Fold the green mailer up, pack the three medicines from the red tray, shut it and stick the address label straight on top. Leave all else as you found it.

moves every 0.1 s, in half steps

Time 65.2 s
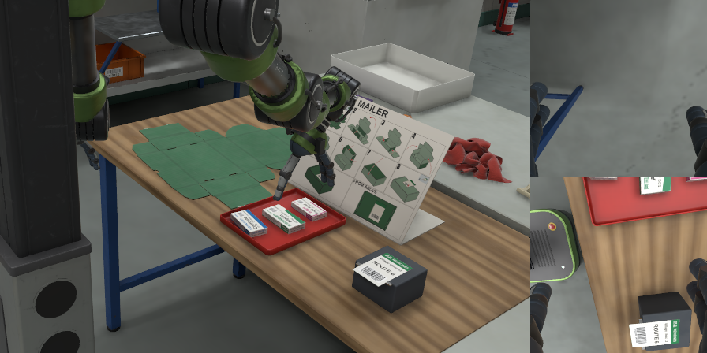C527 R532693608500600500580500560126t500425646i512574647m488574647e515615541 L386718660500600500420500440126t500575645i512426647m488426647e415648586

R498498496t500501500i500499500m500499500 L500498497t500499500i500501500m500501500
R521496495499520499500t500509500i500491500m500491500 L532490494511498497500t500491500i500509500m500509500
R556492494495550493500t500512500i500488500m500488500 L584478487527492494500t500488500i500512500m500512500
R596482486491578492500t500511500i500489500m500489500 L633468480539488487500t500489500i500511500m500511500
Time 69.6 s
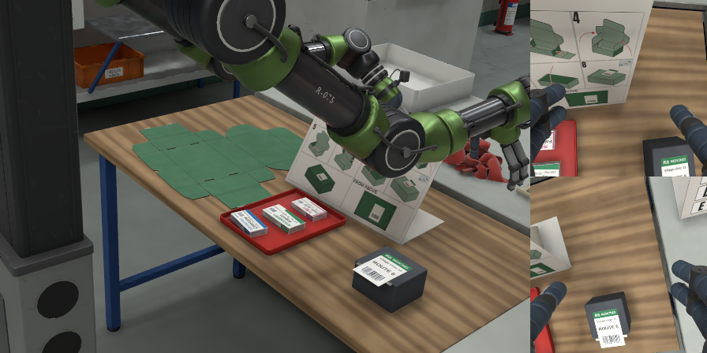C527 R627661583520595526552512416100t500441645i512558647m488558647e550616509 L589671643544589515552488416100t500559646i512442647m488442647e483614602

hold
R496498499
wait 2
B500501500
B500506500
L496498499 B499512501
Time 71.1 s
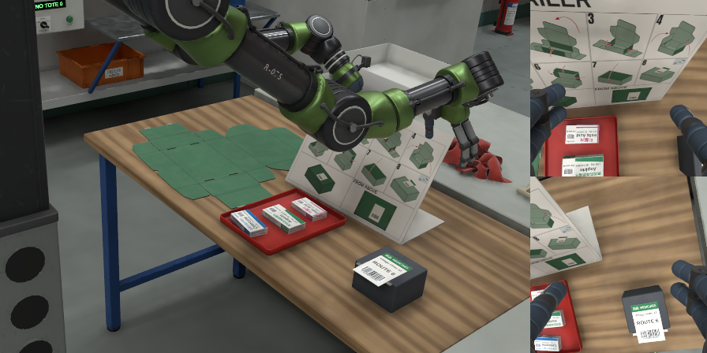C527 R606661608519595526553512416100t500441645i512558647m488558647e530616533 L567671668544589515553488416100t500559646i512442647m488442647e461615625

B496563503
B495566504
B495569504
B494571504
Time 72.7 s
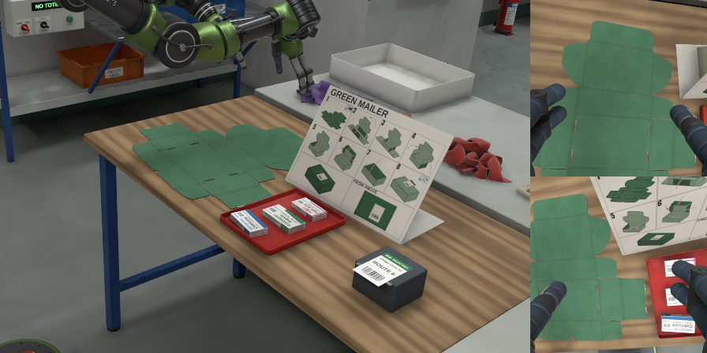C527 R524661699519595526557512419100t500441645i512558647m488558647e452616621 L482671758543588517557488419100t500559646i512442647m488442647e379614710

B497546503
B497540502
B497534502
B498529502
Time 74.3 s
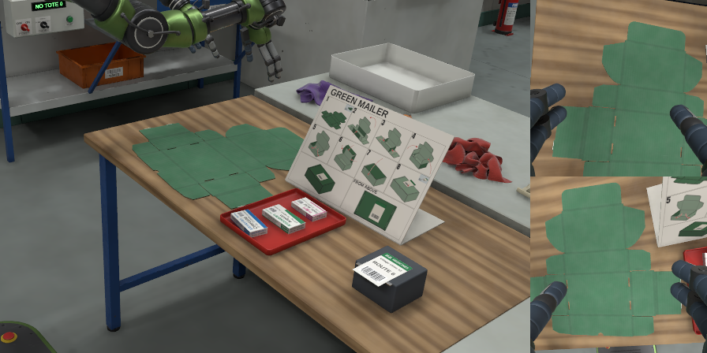C527 R506661718518595527558512419100t500441645i512558647m488558647e435616640 L464671776543589518558488419100t500559646i512442647m488442647e361614727

R498526496e504520504 L497524497e504518504
R497540497e504536504 L497538497e504536504
R499552499e504546504 L497552497e506544505
R497564500e504552504 L497564497e506548505
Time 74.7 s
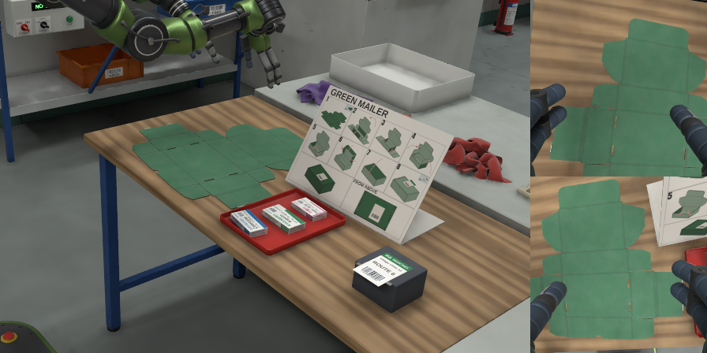C527 R506667718518595527558512419100t500441645i512558647m488558647e435621640 L464676776543589518558488419100t500559646i512442647m488442647e361619728

R497568500e504554504 L497570497e506548505
R496566499e504554504 L497566497e506548505
R497562497e504552504 L497560497e506548505
R497558497e504552504 L497558497e506548505
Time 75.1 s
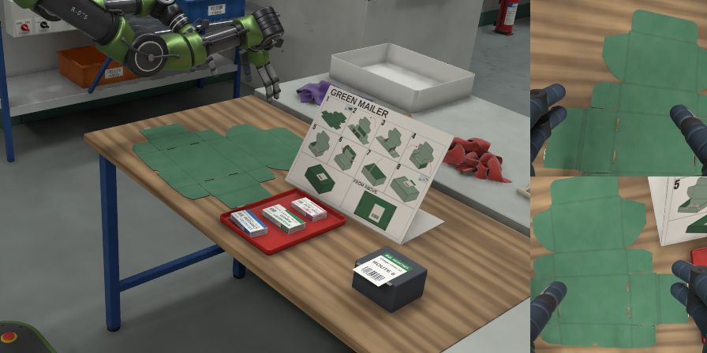C527 R506677718518595527558512419100t500441645i512558647m488558647e435630640 L464687776543589517558488419100t500559646i512442647m488442647e361628728

R497556497e504552504 L496554499e504550504
R499556499e504552504 L496556499e504550504
R499558499e504552504 L496558499e504550504
R499556499e504552504 L497556497e504550504
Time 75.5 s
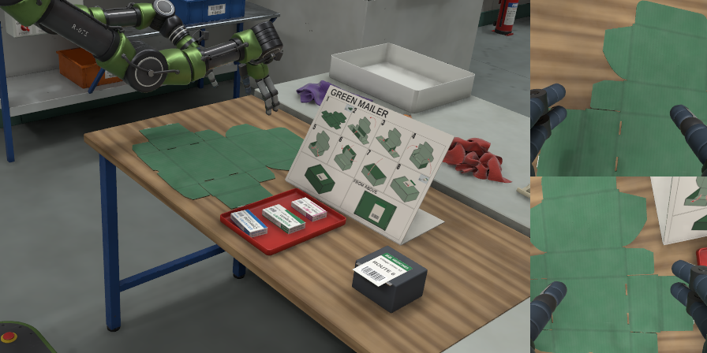C527 R506686718518595527558512419100t500441645i512558647m488558647e435639640 L464696776543589518558488419100t500559646i512442647m488442647e361637728

R496556499e504552504 L497556497e504550504
R496554499e504552504 L497552497e504550504
R496554499e504552504 L497554497e504550504
R497558497e504552504 L496558499e504550504
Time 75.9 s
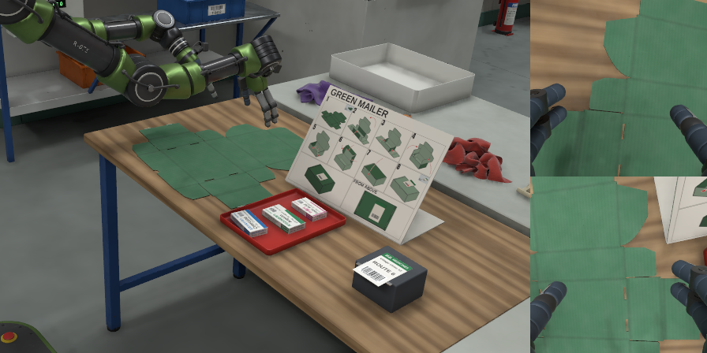C527 R506695718518595527558512419100t500441645i512558647m488558647e435648640 L464705776543589518558488419100t500559646i512442647m488442647e361646728

R499556499e504552504 L496558499e504550504
R499558499e504552504 L496558499e504550504
R499554499e504552504 L497554497e504550504
R497556497e504552504 L497556497e504550504
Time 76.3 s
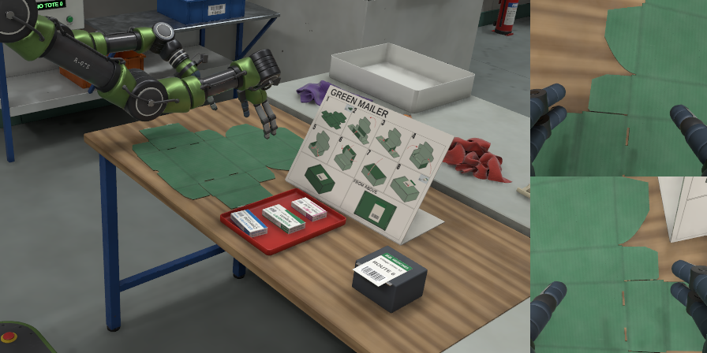C527 R506704718518595527558512419100t500441645i512558647m488558647e435657640 L464714776543589518558488419100t500559646i512442647m488442647e361655728

R497556497e503552503 L497554497e504550504
R496552499e504552504 L497550497e504550504
R497542500e504550504 L497540497e503550503
R497528500e504536504 L497528497e503536503
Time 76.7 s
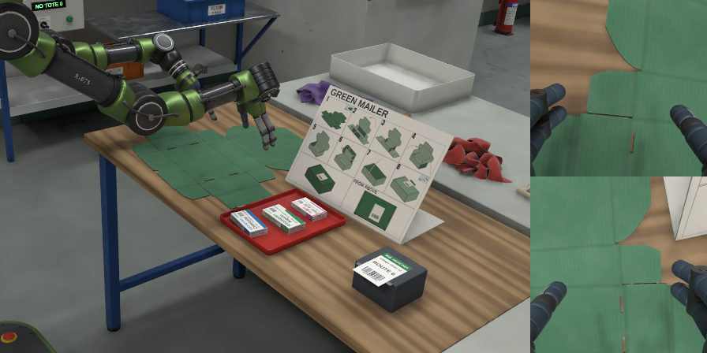C527 R506712718518595527558512419100t500441645i512558647m488558647e435666640 L464722776543589518558488419100t500559646i512442647m488442647e361664728

hold
hold
hold
hold
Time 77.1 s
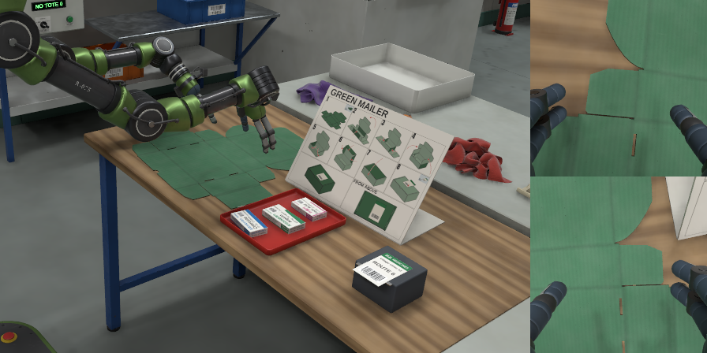C527 R506714718518595527558512419100t500441645i512558647m488558647e435669640 L464724776543589518558488419100t500559646i512442647m488442647e361667727

hold
R501540487500502500500 L507532493501500499500
R505580480500504500500 L512562487503500497500
R503614476 L512574487504500496500
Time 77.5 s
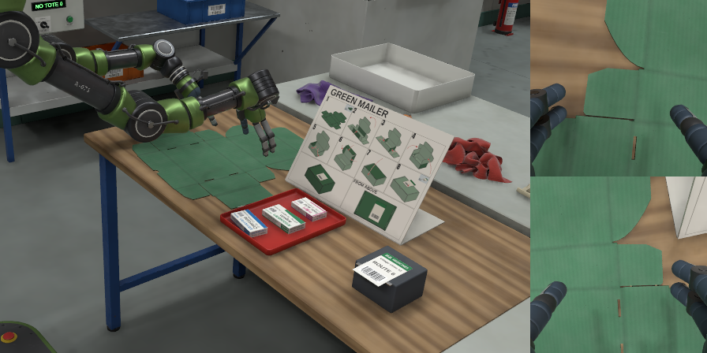C527 R507718717518595527557512419100t500441645i512558647m488558647e435670639 L465727775544588518558488419100t500559646i512442647m488442647e362666728

R503618481501504499500 L505564488
R501596487 L500540494
R498568493 L496524496503498497500
R496538496
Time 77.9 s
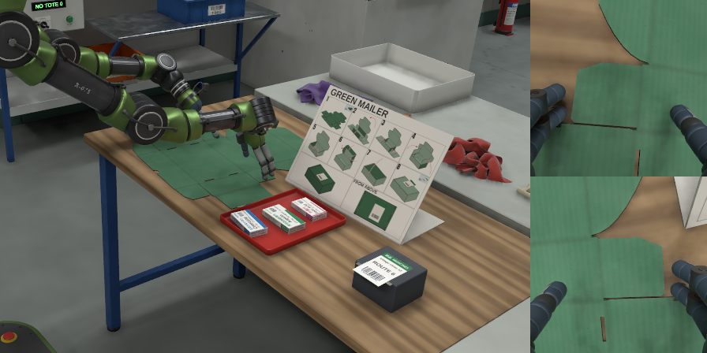C527 R507734715519594527556512418100t500441645i512558647m488558647e435670638 L466736775545587519558488419100t500559646i512442647m488442647e364663728

hold
R496506499500500500500
hold
hold
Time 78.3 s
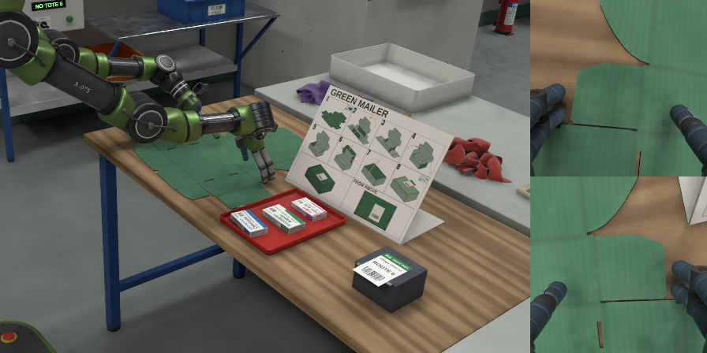C527 R507736715519594527556512418100t500441645i512558647m488558647e435669638 L466736775545587521558489419100t500559646i512442647m488442647e364663728

hold
R493498499 L493502493496502502500m500499500
R487496499 L488500492495504503500
R482496502 L484500491493504505500
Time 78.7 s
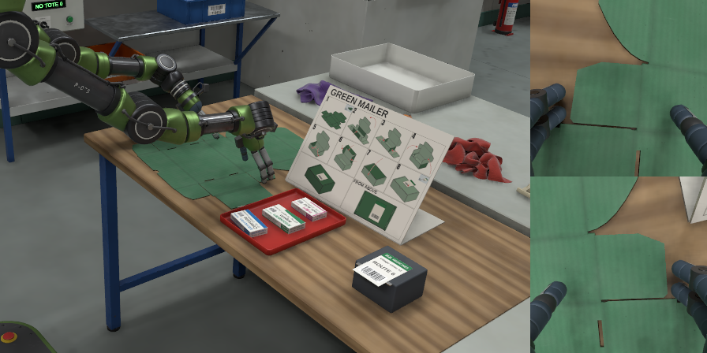C527 R507736715519594526556512418100t500441645i512558647m488558647e435670638 L466736774545587519557489419100t500559646i512442647m488442646e365662728

R478494504 L478500491495504503500
R472494510501498501500 L469500496
R464496513 L456500504496500502500
R453496520500496500500 L440500510497496500500
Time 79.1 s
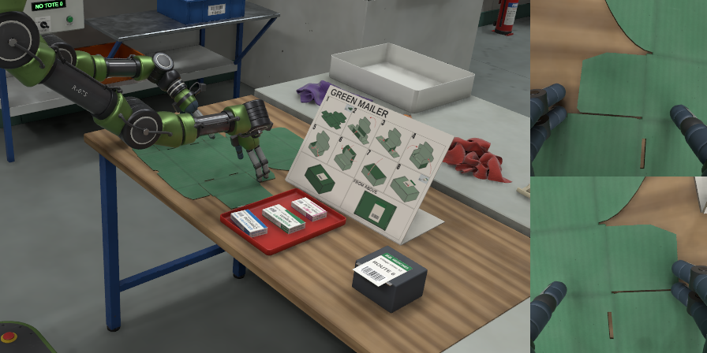C527 R504736716519594527556512418100t500441645i512558647m488558647e432673638 L463736774544588518556488418100t500559646i512442647m488442647e362666728

R440498522500494500500 L427500513497494500500
R430498521500492500500 L415500507500492500500
R426498514500492500500 L408500501500492500500
R425498500500492500500 L406500488500492500500
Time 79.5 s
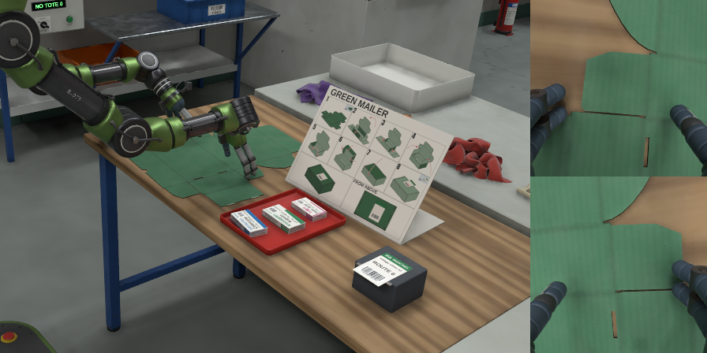C527 R493736719518594527560512421101t500441645i512558647m488559646e426679637 L451736775543588519559488420099t500559646i512442647m488443647e352679724

R427498488500494500500 L408500477497492500500m500498500
R435500477500494500500 L417500466497492500500
R442500472500494500500m500499500 L427500462
R455500473 L441500464500494500500
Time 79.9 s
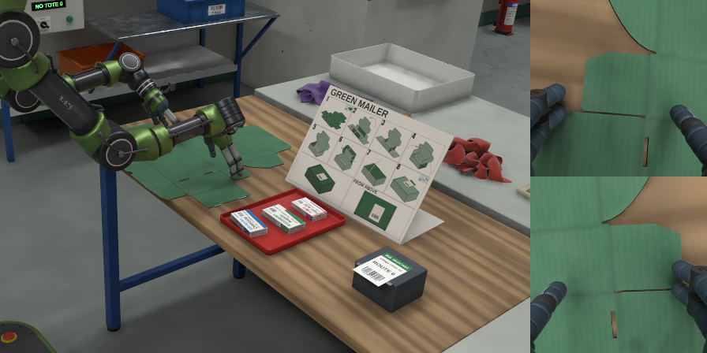C527 R483736716517594528562512423100t500441645i512558647m488558647e418686633 L439736771543588520562488422100t500559646i512442647m488441647e341689716

R466500478501496501500 L454502470
R478500486 L469500480
hold
L491500495
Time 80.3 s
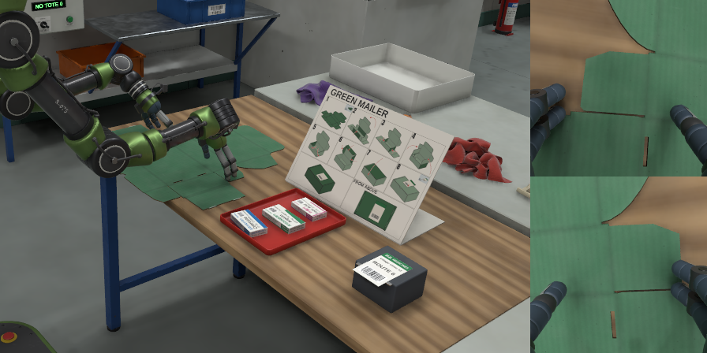C527 R480736714516594529563512423100t500441645i512558647m488558646e414689630 L435736768542588521563488423100t500559646i512442647m488441647e336693712

hold
Lm500501500
R499500499500500500500
R497496497t500505500i500496500m500495500 L499496499t500496500i500504500m500504500
R493478496498496490500t500513500i500488500m500488500 L499478501505504497500t500488500i500511500m500512500
R483458492496490480500i500488500m500487500 L499454507515510492500t500488500i500512500m500512500
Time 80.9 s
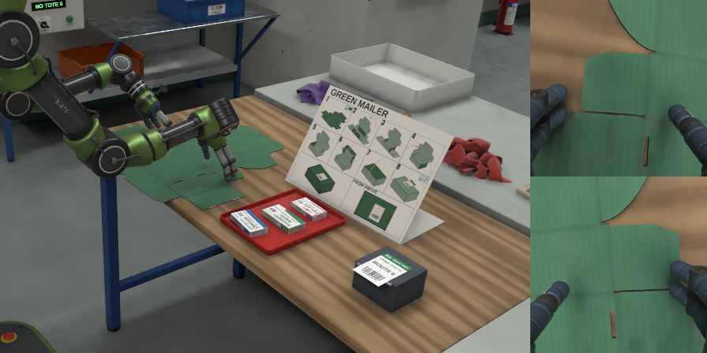C527 R480735714517594528564511424091t500446645i512554647m488554646e414690630 L434735768542588521563488423092t500555646i512446647m488445647e335694712

R451444483491480457500t500512500i500488500m500487500 L495424512535518485500t500488500i500512500m500512500
R416444471484472437500t500512500i500488500m500488500 L491404516550522480500t500488500i500512500m500512500
R379456459480466423500t500512500i500488500m500488500 L485396529552512484500t500488500i500512500m500512500
R354470447477462418500t500512500i500488500m500488500 L481400539546502490500t500488500i500512500m500512500
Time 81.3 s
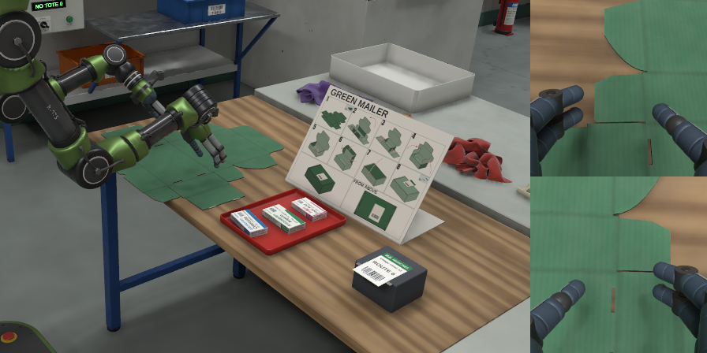C527 R471728711538588526573489432061t500461645i512539647m488538646e402697625 L434723771551579534555500416062t500539646i512461647m488460647e332696709

R339486439474460421500t500512500i500488500m500488500 L482424538549510493500t500490500i500511500m500512500
R335498435472458426500t500512500i500488500m500488500 L487454526558528493500t500491498i500507499m500507499
R335506433472456432500t500505500i500496500m500496500 L491480513567548491500t500497500i500503500m500502500
R333512431472452435500t500509498i500493499m500493499 L493494505571560486500t500493498i500506499m500505499
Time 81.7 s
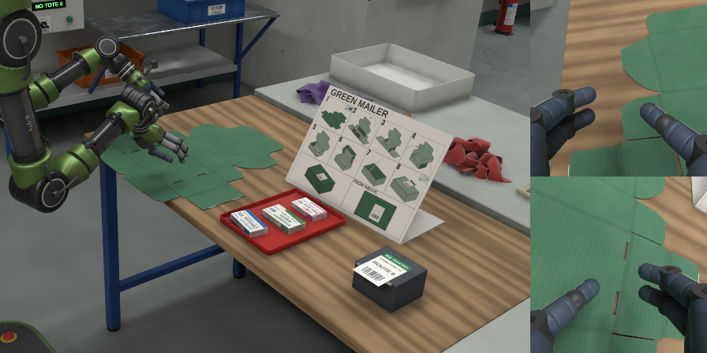C527 R447726701565571527573451453035t500474645i512526647m488526646e380705608 L432714776558565549546522414041t500529645i512471646m488470646e330697708

R336518431472446435500t500503500i500497500m500497500 L496498502573566485500t500483495i500514497m500513497
R342526434471442436500t500508498i500493499m500494499 L494502500574570483500t500496500i500503500m500503500
R362538444469438432500t500519493i500484495m500485495 L496502502574570483500t500506502i500497501m500498501
R389550459469436429500t500503499i500497499m500497499 L494502500574570483500m500494502
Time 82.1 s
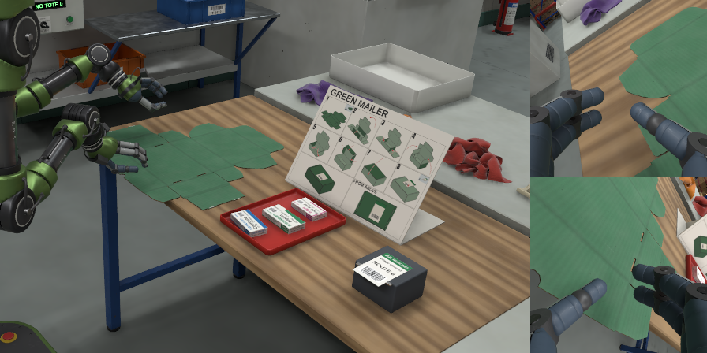C527 R423730692577551539560422482018t500484643i512519645m488519645e370705584 L431713777579541545519553417029t500522644i512476646m488476646e325699706

R425564481469438427500t500509497i500491498m500491498 L496502502573570485500
R458570502472444426500t500489505i500507503m500507503 L496502502573570485500i500498500
R494558524478456437500 L497502503573570485500
R522542538485470454500 L497500503574570483500
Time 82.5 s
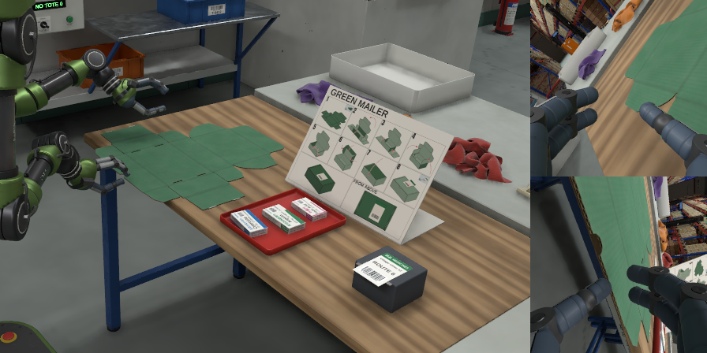C527 R414739691577528557528404508019t500482645i512518646m488518646e372703574 L432713777595521524498580440039t500529645i512472647m488472647e324699708

R535522542t500496501m500503501 L496500504574570483500
R537512536i500501500 L497498506574570486500
R527504524 L496494507576570487500
L496490510576570490500
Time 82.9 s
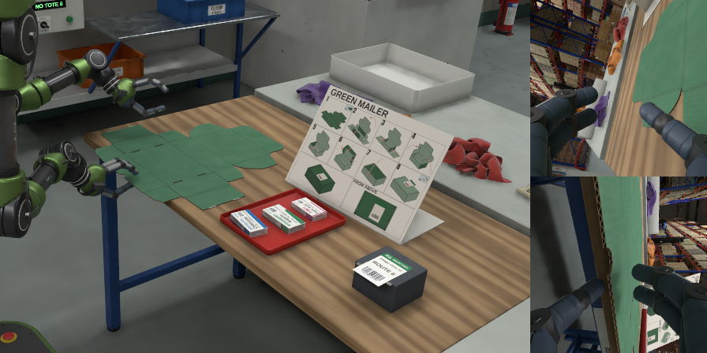C527 R419742697576521561517402513026t500478646i512521647m488521647e372704579 L432713777599510494489597478040t500529645i512472646m488472647e326696715

L495482514576568493500
L494476519576568496500
L494470524575570500500
L494468524571574502500
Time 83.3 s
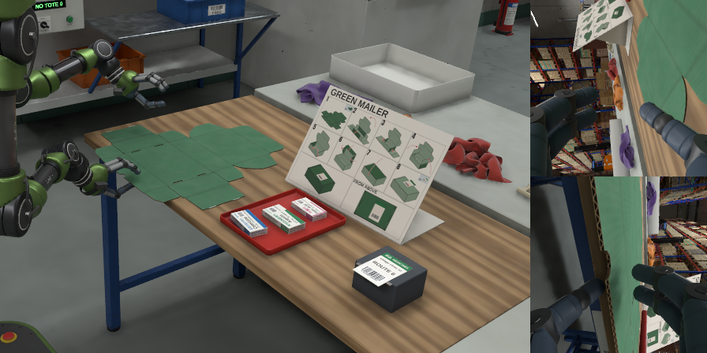C527 R420742698576521562517402513026t500478646i512521647m488521647e371704580 L431710779592516464492597521040t500529645i512472646m488472647e332689725

L496468526564580506500
L496470523554580508500
L497476516536562508500
R500498497 L498484509522538506500
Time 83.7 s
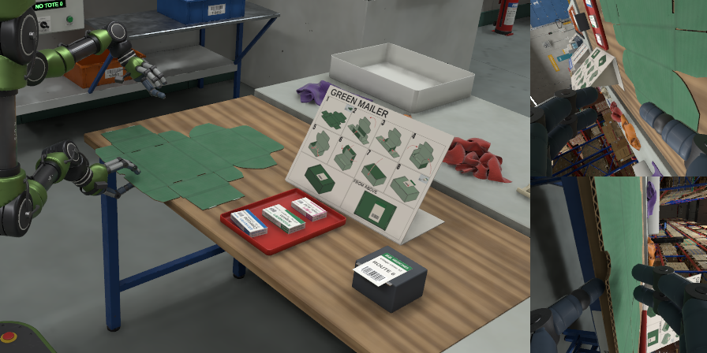C527 R420742698576521561517402513026t500478646i512521647m488521647e371704580 L430706783571533438503586550040t500529645i512472646m488472647e340676737

hold
hold
hold
hold
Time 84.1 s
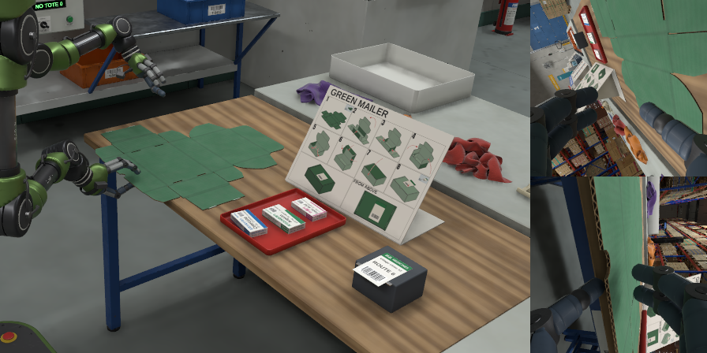C527 R420742697576521561517402513026t500478646i512521647m488521647e371704580 L429706783566537434506584554040t500529645i512472646m488472647e342673739

hold
hold
L500498497
R500500497 L501498496
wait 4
Rt500506500i500495500m500495500
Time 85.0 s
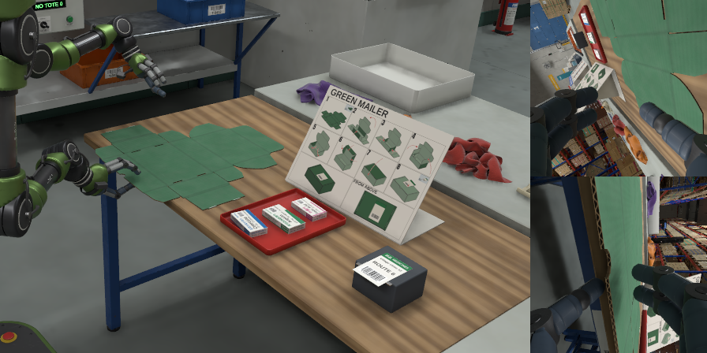C527 R420742697576521561517402513026t500478646i512521647m488521647e371704580 L430706783566537434506584554040t500529645i512472646m488472647e342673739

hold
Ri500495500m500495500
Rt500506500i500495500m500495500
Rt500506500i500495500m500495500
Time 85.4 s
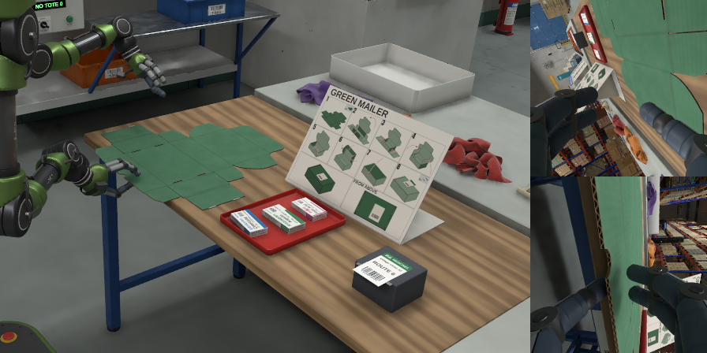C527 R420742697576521561517402513014t500484646i512516647m488516647e371704580 L430706783566537434506584554040t500529645i512472646m488472647e342673739

Rt500506500i500495500m500495500
Rt500506500i500495500m500495500
Rt500501500i500495500m500495500
Rt500499500i500495500m500495500
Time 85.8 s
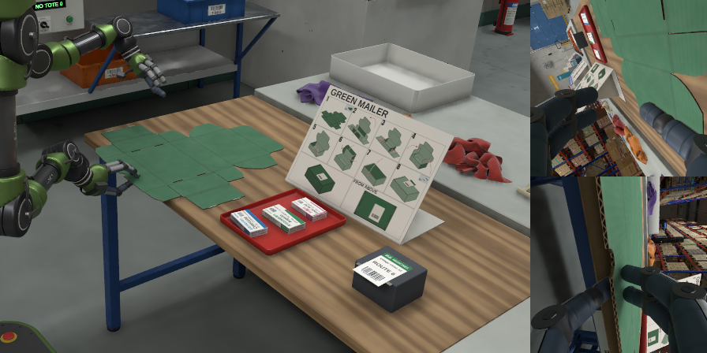C527 R420742697576521561517402513002t500490646i512510647m488510647e371704580 L430706783566537434506584554040t500529645i512472646m488472647e342673739

Ri500495500m500494500
Rt500508497i500496498m500496498
Rt500521489i500488493m500488493
Rt500531481i500480488m500480488
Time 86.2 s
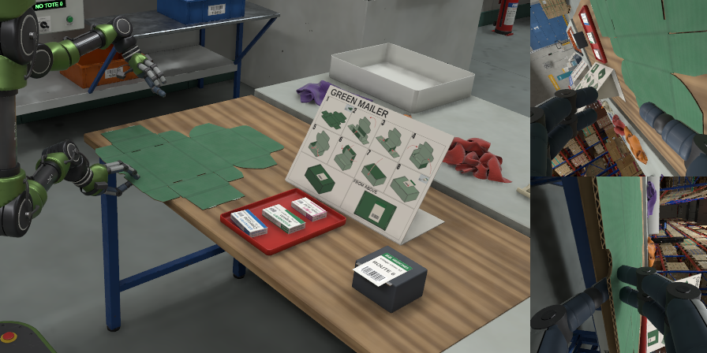C527 R420742697576521561517402513000t500491645i512507646m488507646e371704580 L430706783566537434506584554040t500529645i512472646m488472647e342673739

Rt500531479i500477486m500477486
R497480495t500529481i500477487m500477487
R489448488497498503500
R481414483495498506500 L501512496
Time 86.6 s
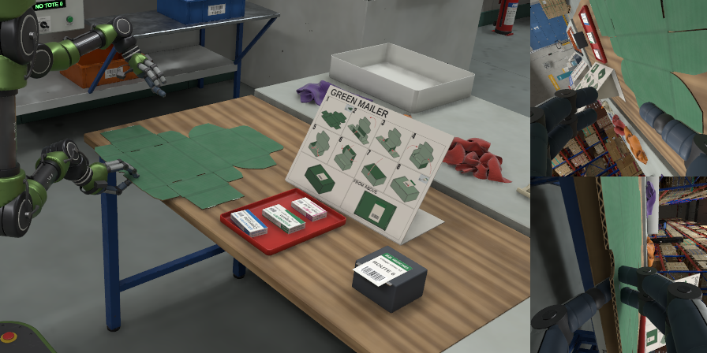C527 R420740697576521561517402513000t500493644i512506645m488507646e371704579 L430706783566537434506584554040t500529645i512472646m488472647e342673739

R475390477492498509500 L503534494
R473380476491500510500 L508572488501500501500
R473378473491500510500 L513610485502500504500
R473378476492500512500 L524630470
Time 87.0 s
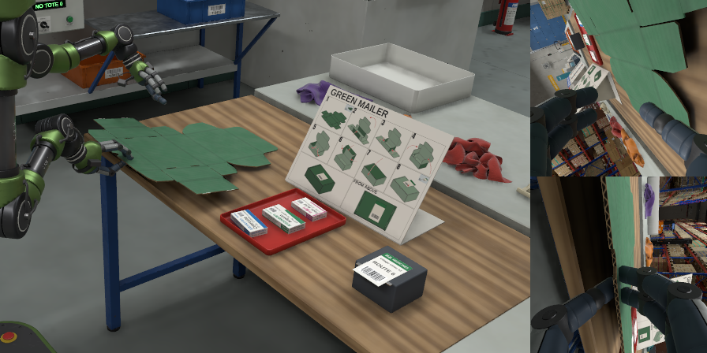C527 R416723694574528561521404518000t500493644i512507645m488507646e372703578 L431714782565537434506584554040t500529645i512472646m488472647e343673739

R472378475493500510500 L538624451502500504500
R476394479495500509500 L552594433
R483422482495500506500 L558556423
R488468487499500501500 L559526419
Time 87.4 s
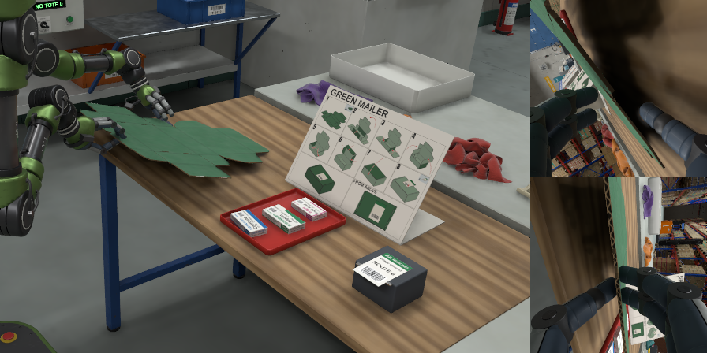C527 R413707690572534560526406521000t500493644i512507645m488507646e372704581 L438731774565539434504584554040t500529645i512472646m488472647e348671737

R486520485501500499500 L559510419501500501500
R482566484505500494500 L553502429
R479606481508500491500 L538500448
R479630481509500487500 L522498469
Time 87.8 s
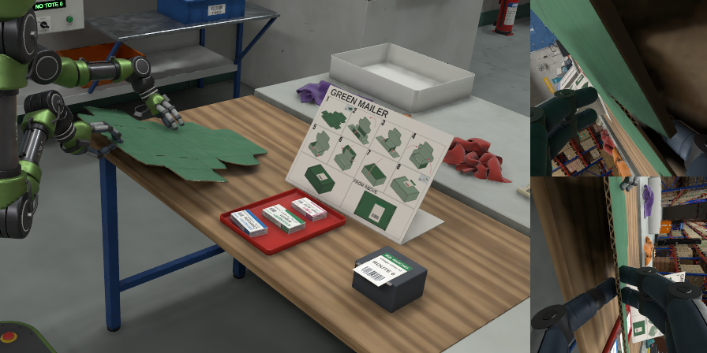C527 R411713688573532560525405520000t500493644i512507646m488507646e373703576 L446732763564539434504584554040t500529645i512472646m488472647e351674731

R478644483509500487500
R481638485511500485500 L502492491
R487618488513500485500 L498486490
R491596492515498484500t500527483i500475486 L497480489
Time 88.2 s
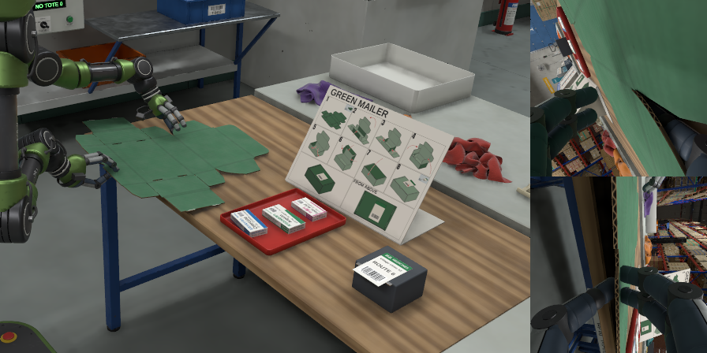C527 R408733687576522561517402514000t500493644i512508646m488506645e376701569 L448732762564539434504584554041t500530646i512472646m488472647e351675730

R495580493515498481500 L496478486
R496560496512498484500 L496480486t500499500
R497538497
R497518500504500496500
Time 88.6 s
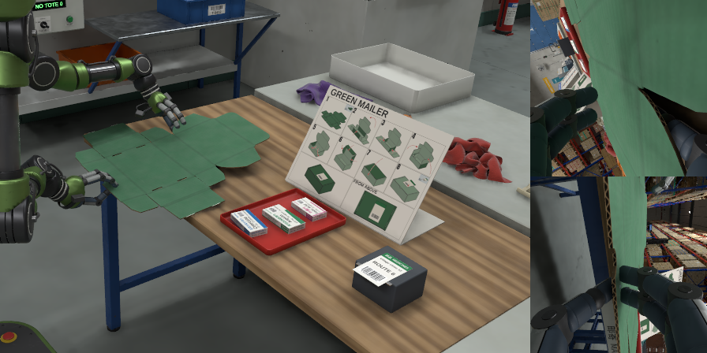C527 R408743686577511563508401507000t500493644i512507646m488506645e377701568 L448729760564539434504584554041t500530646i512472646m488472647e350677728

R499506499501500499500 Lt500498500
R499502499
hold
hold
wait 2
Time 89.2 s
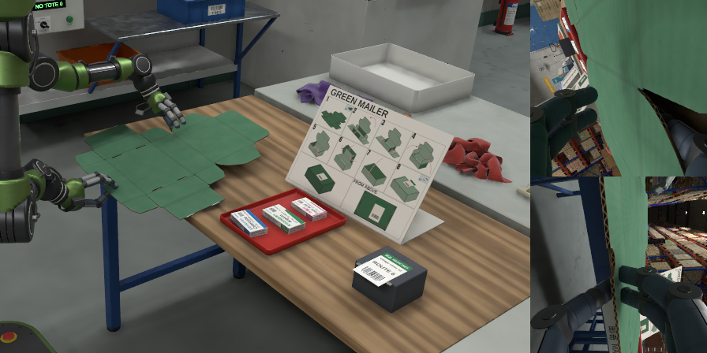C527 R408744686577509563507400506000t500493644i512507646m488506645e377701569 L447729760564539434504584554040t500529646i512472646m488472647e349678728

L497496500
hold
hold
Lt500500499
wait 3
R499502499t500522488i500481490m500482491 Lt500504500i500495500m500495500
R497504497t500508496i500493497m500494497 Lt500515500i500487500m500487500
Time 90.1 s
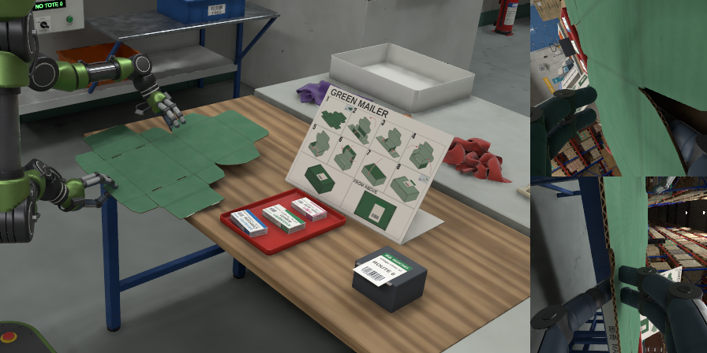C527 R408745686577509563507400506000t500492644i512507646m488506646e377701569 L447729760564539434504584554044t500531645i512470647m488470647e349678728

Rt500499500i500501500m500501500 Lt500519500i500486500m500485500
R491504495t500498500i500502500m500502500 Lt500517500m500489500
R475504480t500498500i500503500m500503500 Lt500511499
R453504463t500497499i500504500m500504500
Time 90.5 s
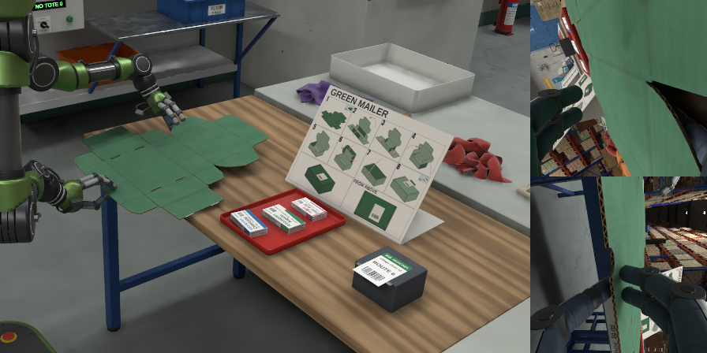C527 R406745685577510563507400506003t500489645i512510646m488510646e378701568 L447729760564539434504584554076t500551645i512458647m488458647e349678728

R427496443t500488500i500511500m500512500 Lt500502500
R414482431t500489501 Lt500499500i500499500
R427444440t500492501i500508501m500508501 Lt500497501
R454408461501500501500 Lt500495501
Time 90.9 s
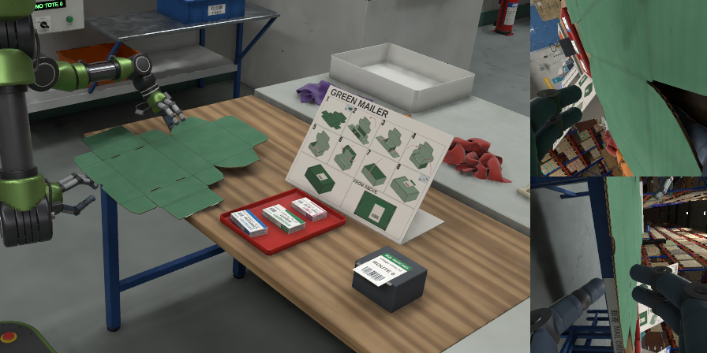C527 R395742675577510563508400506024t500479645i512520646m488520646e387699565 L447729760564539434504584554076t500550645i512457646m488457647e349678728

R485388489509504508500 Lt500495501
R509394514517508520500i500501500 Lt500495500
R529422534535514539500 Lt500496500
R541454550548518557500 Lt500496500
